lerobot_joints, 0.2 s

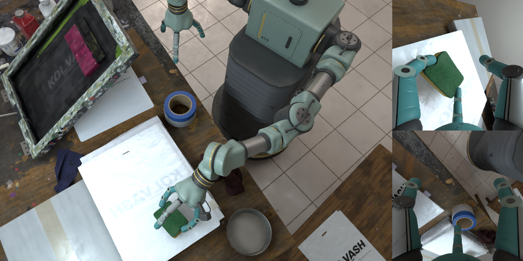R joints 127 48 -91 111 -106 133 109, 383 -235 180, 0 0 -100, 0 100 0, 142, tips 0 -82 147, 71 41 147, -71 41 147. L joints 94 8 -69 34 -141 63 4, 857 132 133, 80 -9 -59, 58 -7 81, 92, tips 0 55 147, 47 -27 147, -47 -27 147. Torso joints 196. Camera 901 269 1029, -31 -26 -91, -64 77 0
{"right_j1.pos": 126.6, "right_j2.pos": 48.2, "right_j3.pos": -90.6, "right_j4.pos": 111.3, "right_j5.pos": -105.9, "right_j6.pos": 132.9, "right_j7.pos": 108.7, "right_grip.pos": 100, "right_thumb_x.pos": 0.0, "right_thumb_y.pos": -81.8, "right_thumb_z.pos": 146.7, "right_index_x.pos": 70.7, "right_index_y.pos": 40.8, "right_index_z.pos": 146.7, "right_middle_x.pos": -70.7, "right_middle_y.pos": 40.8, "right_middle_z.pos": 146.7, "left_j1.pos": 94.3, "left_j2.pos": 8.0, "left_j3.pos": -69.0, "left_j4.pos": 33.7, "left_j5.pos": -140.8, "left_j6.pos": 63.0, "left_j7.pos": 4.3, "left_grip.pos": 65, "left_thumb_x.pos": 0.0, "left_thumb_y.pos": 54.6, "left_thumb_z.pos": 146.9, "left_index_x.pos": 47.0, "left_index_y.pos": -27.0, "left_index_z.pos": 146.9, "left_middle_x.pos": -46.7, "left_middle_y.pos": -26.7, "left_middle_z.pos": 146.6, "t1.pos": 196.2}

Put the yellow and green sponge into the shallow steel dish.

{"right_j1.pos": 126.6, "right_j2.pos": 48.2, "right_j3.pos": -90.6, "right_j4.pos": 111.3, "right_j5.pos": -105.9, "right_j6.pos": 132.9, "right_j7.pos": 108.7, "right_grip.pos": 100, "right_thumb_x.pos": 0.0, "right_thumb_y.pos": -80.8, "right_thumb_z.pos": 146.7, "right_index_x.pos": 70.7, "right_index_y.pos": 40.8, "right_index_z.pos": 146.8, "right_middle_x.pos": -70.7, "right_middle_y.pos": 40.8, "right_middle_z.pos": 146.8, "left_j1.pos": 94.3, "left_j2.pos": 8.0, "left_j3.pos": -69.0, "left_j4.pos": 33.7, "left_j5.pos": -140.8, "left_j6.pos": 63.0, "left_j7.pos": 4.3, "left_grip.pos": 63, "left_thumb_x.pos": 0.0, "left_thumb_y.pos": 53.9, "left_thumb_z.pos": 146.9, "left_index_x.pos": 44.4, "left_index_y.pos": -26.1, "left_index_z.pos": 147.1, "left_middle_x.pos": -44.5, "left_middle_y.pos": -25.9, "left_middle_z.pos": 146.6, "t1.pos": 196.2}
